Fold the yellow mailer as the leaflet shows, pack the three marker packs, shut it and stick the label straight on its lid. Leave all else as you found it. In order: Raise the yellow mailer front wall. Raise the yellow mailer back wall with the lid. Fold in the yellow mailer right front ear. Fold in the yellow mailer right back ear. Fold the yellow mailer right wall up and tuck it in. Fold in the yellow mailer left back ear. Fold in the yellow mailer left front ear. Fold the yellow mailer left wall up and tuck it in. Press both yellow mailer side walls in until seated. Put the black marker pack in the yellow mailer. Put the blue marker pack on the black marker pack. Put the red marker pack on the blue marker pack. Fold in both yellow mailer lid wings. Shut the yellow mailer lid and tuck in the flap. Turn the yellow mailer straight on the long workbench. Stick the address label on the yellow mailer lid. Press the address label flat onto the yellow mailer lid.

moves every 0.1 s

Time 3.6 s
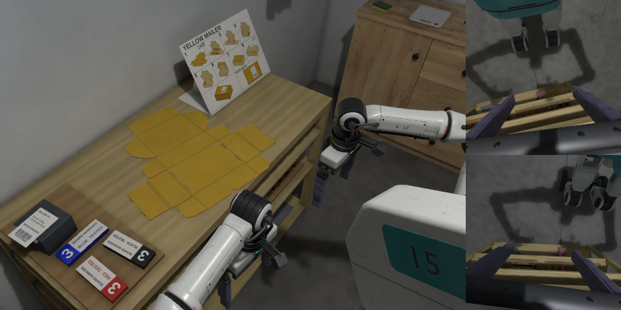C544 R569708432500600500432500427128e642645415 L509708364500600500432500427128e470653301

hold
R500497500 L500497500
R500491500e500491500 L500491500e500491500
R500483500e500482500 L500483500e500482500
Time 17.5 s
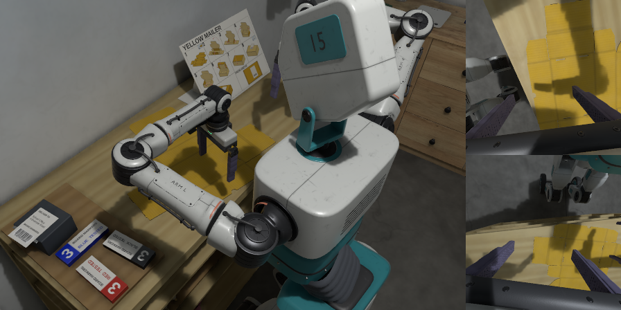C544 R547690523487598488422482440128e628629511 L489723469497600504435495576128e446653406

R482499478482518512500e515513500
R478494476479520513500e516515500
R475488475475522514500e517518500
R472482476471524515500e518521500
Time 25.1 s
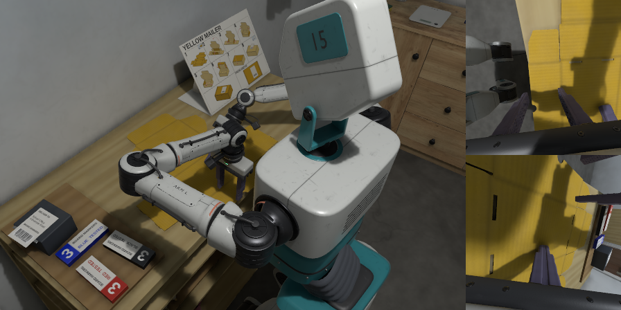C544 R479752500449569449454428448000e587689529 L502746462496600505421494562065e447666410

L522495495
hold
hold
hold
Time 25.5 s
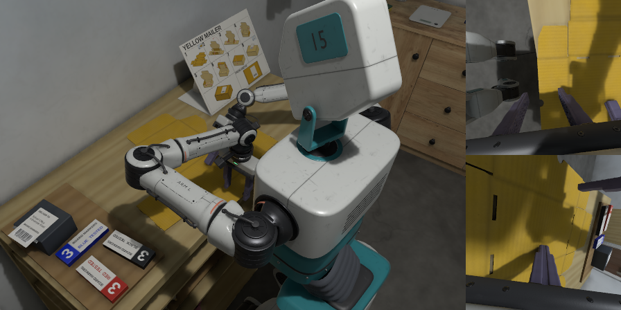C544 R479752500449569449454428448000e587689529 L505745461495600504421494561065e449666414

hold
hold
hold
L499501501
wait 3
R501513498 L496512504498498502500
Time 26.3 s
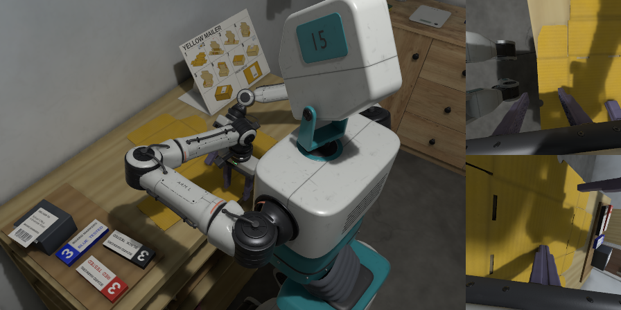C544 R479752500449569449454428448000e587689529 L505745462495600504421494561065e449666414

R498513501500500496500 L493521508496496503500
R497512502500500497500 L494516506496497502500
L497506502
hold
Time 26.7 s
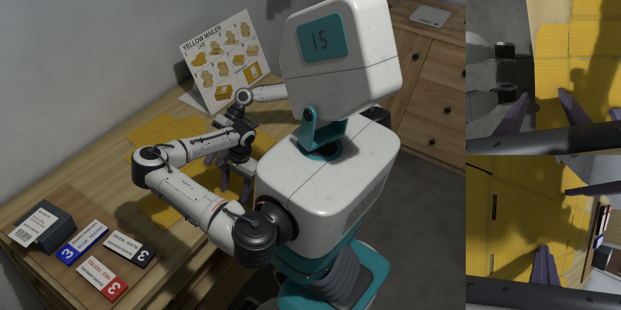C544 R479751500451569447453428450000e585689529 L503751463492600499419494558065e452669417

hold
R498514501 L497506504
R497515502 L494510506
R498515501 L492508507500499500500
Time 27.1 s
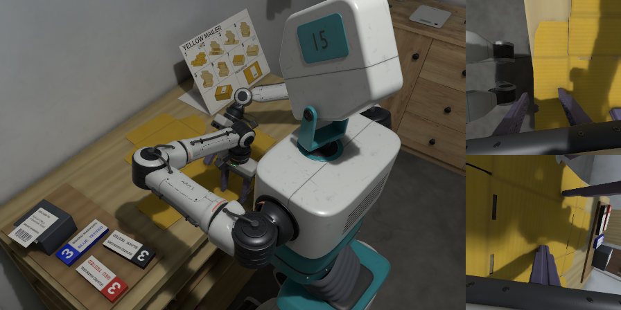C544 R478752500451569447453428450000e584689529 L502753465492600499419494558065e452670417

R501515500502500498500 L491503508501499499500
R502515499 L492500507504500497500
R503515498 L495499504508500495500e486499483
R503515497 L495498504511500493500e482499475
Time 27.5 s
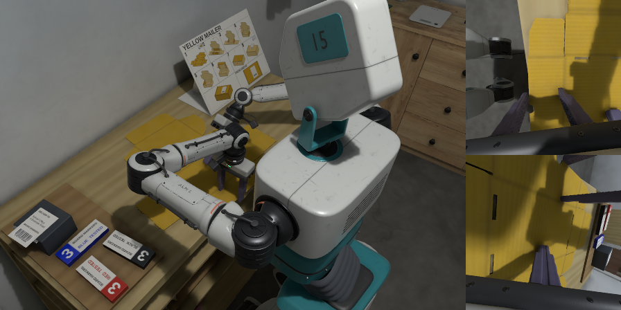C544 R478752501450569448453428449000e585690529 L500753466496600505418494557067e449670413

R504515497 L495496505512502492500
L497496507508512494500
L499497508504521498500
L499496507502515500500
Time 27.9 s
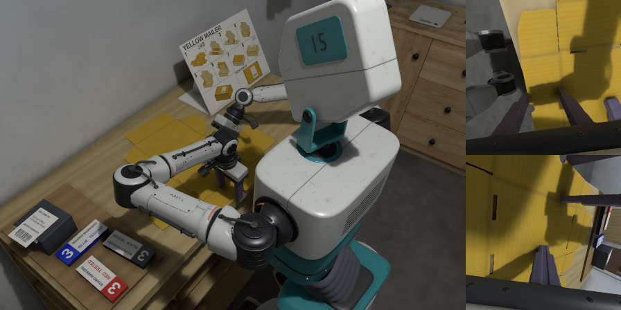C544 R478752501450569448454428449000e585690529 L501752468508599515429495570067e443672405

L497492505502504500500
L494487505501498500500
L493484506501497500500
R503515497 L490480508501497501500
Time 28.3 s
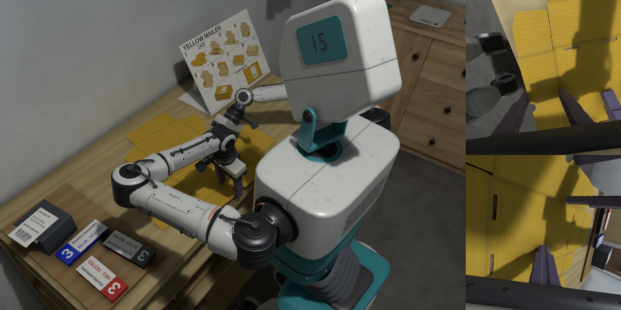C544 R478752501449569448454428449000e585690529 L500748468509598515430495571067e443670404

R503515498 L488477511501498501500
R502515499 L484477514501498501500
L481479517501497501500
R501515500 L477482521499497502500
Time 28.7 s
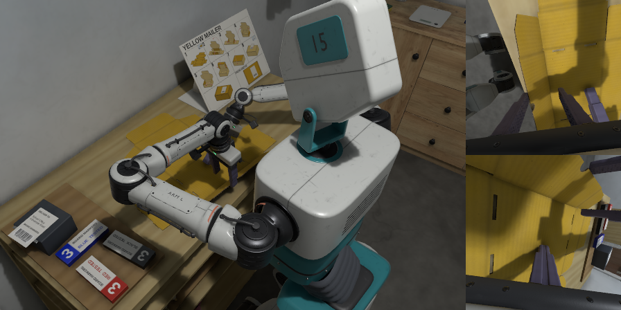C544 R478752501450569448453428449000e585690529 L495738473508598516428495569066e443665404

R500515500 L474488525497497504500e509489514
L472497527496498506500e512490518
L472506526496499506500
L474514524496500505500
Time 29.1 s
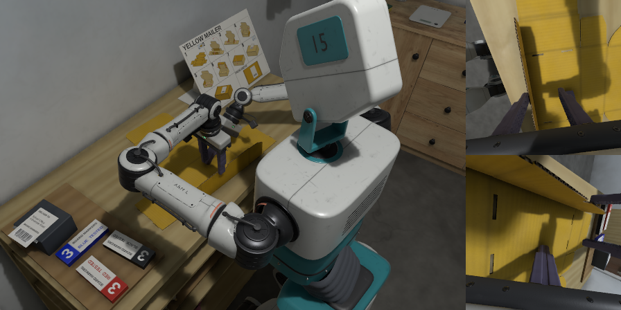C544 R478752501450569447453428449000e584690529 L485735483502600509427495568066e448662411

L476520522497500504500
L481526517498500504500
L486528512498500504500
L491528508
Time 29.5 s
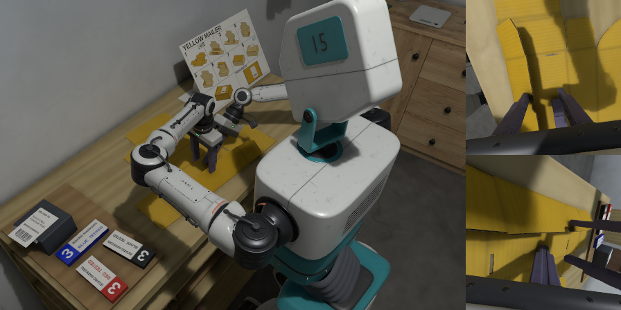C544 R478752501450569448453428449000e584690529 L477743490497600504427495568066e452667418

L491529507
L492530506
R501514500 L494529504
R501507500e499495501
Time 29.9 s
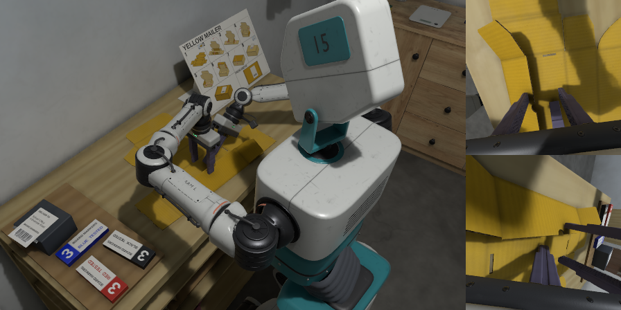C544 R478751501450569448453428449000e584690529 L476745491499600502427498569066e454669419

R501498502501500498500
R501489514504502498500
R499481531509505499500
R487480544516508498500
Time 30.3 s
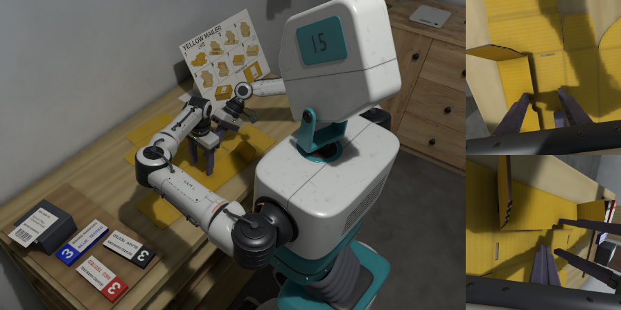C544 R478747507449573455450432446000e585685530 L475748491498600503427497569065e454670419

R476486554522509495500
R466493556526509494500e463470496
R463501555528509495500e456474491 Le498502500
R463510552530508496500e454482486
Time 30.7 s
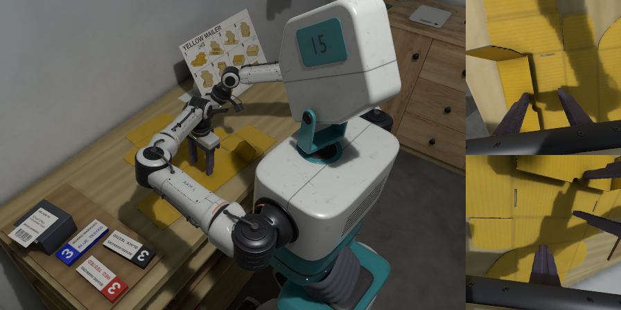C544 R465743530452587491438459433000e572673529 L475748492498600503427496568065e454670419

R466516545528506497500
R479519527518504499500
R492518510
R499515503
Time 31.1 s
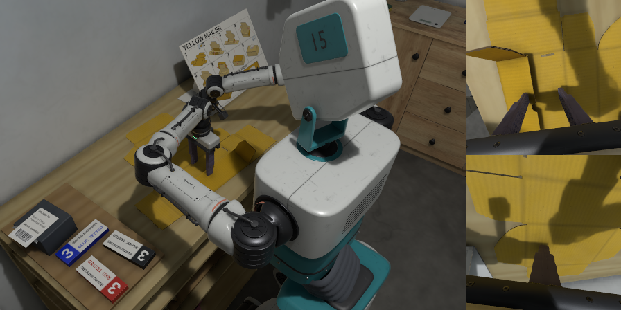C544 R456750542454587517433479429000e560673524 L475748492497600503427496568065e454669419

R499512500
hold
hold
hold
hold
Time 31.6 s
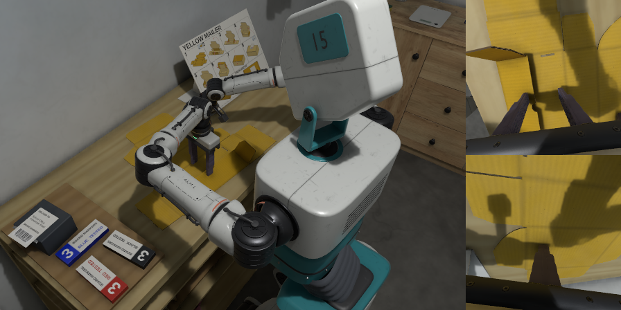C544 R456751542454587518433479429000e560674524 L475748492497600503427496568065e454669419

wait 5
L499513500
L500503498
L503492496
L508480492
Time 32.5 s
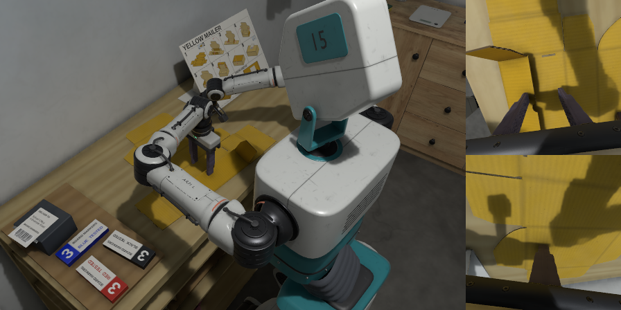C544 R456751542454587518433479429000e560674524 L476746491497600503427495568065e453668418

L513470488
R500505500 L515465486
L513464485501497500500
L492474485503481499500e488482479
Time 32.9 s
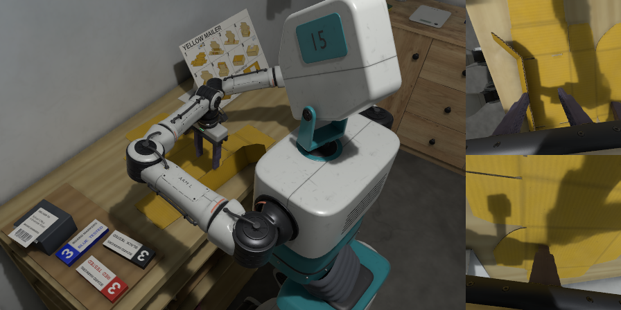C544 R456751543454587518433479429000e560674524 L482732485496600505426493567065e450660415

L469488486506465498500
L457497489507458497500
L456499493507460497500
L456504503507465498500
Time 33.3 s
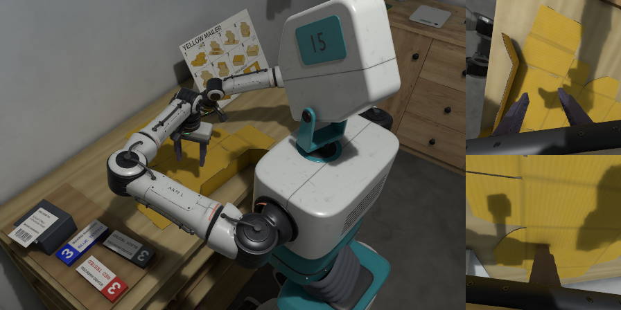C544 R456751543454587518433479429000e560674524 L466728480494599513402492516065e443658402

L455509513507470499500
L454513521507474499500e498509498
L453515524508476500500e501507505
L454515526508477500500
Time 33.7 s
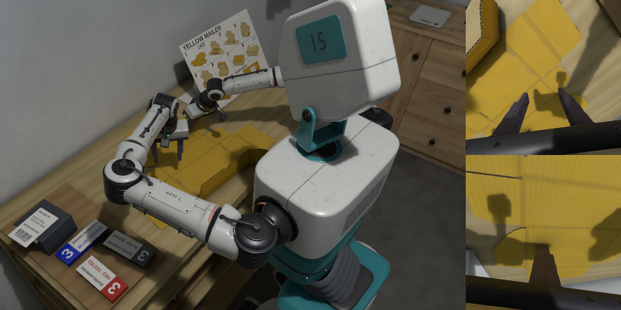C544 R456751543454587518433479429000e560674524 L446733488489597520404495473065e442661400

L454515527508478500500
L453515527507478500500
L454515526507478500500
L454515527508477501500
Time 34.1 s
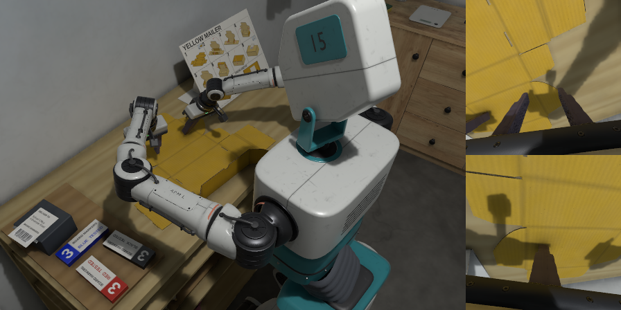C544 R456751543454587518433479429000e560674524 L425739499483595525419500442065e445668408

L456514526508479501500
L473509516505487501500
L491503506
hold
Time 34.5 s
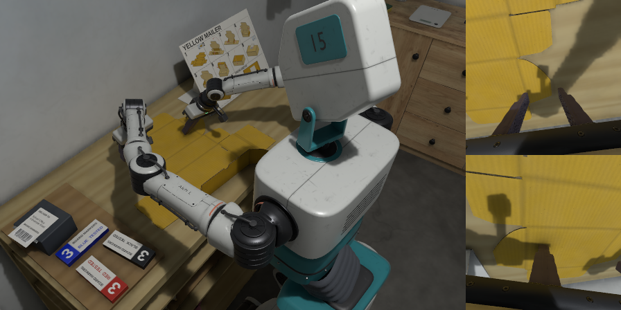C544 R456751543454587518433479429000e560674524 L413743505477593527432505427065e451673416

hold
hold
hold
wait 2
L501501500
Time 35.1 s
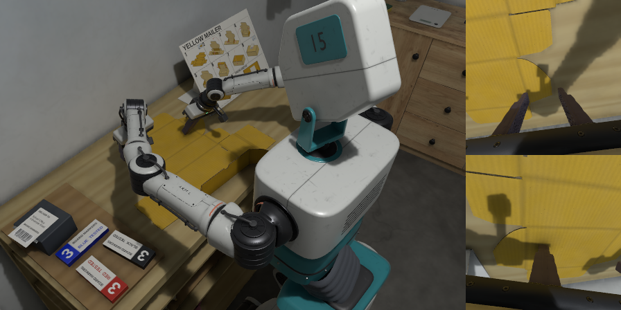C544 R456751543454587518433479429000e560674524 L413743505476593527432504427065e450673415

hold
hold
hold
R506506494 L502501499
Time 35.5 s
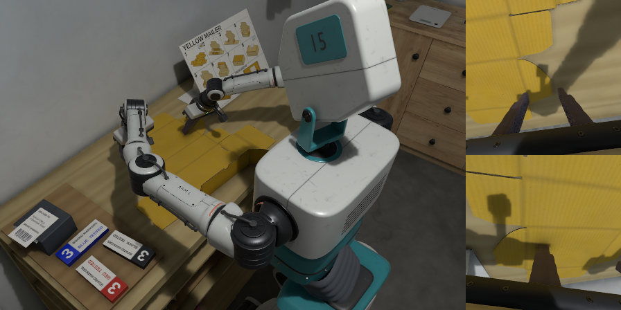C544 R456751542453587518433479429000e560674524 L414743505476593527432504427065e450673415

R511507490 L504503497
R507510493e502499501 L504513499e499502498
R500513501 L503524501
R498513502 L502524504
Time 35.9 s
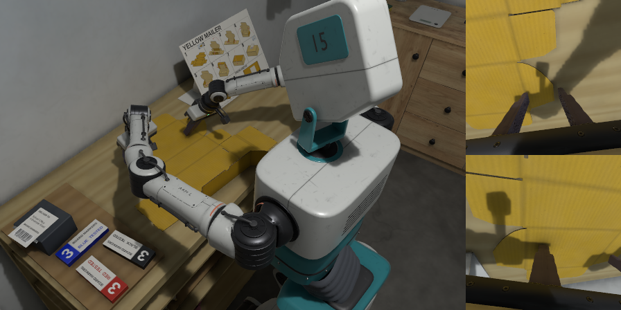C544 R457751541453586518434478428000e561673525 L416749505476593527432504427065e450674415

L502518505
R500513501 L505509507
R499513500 L506503508
R498513498 L505502508
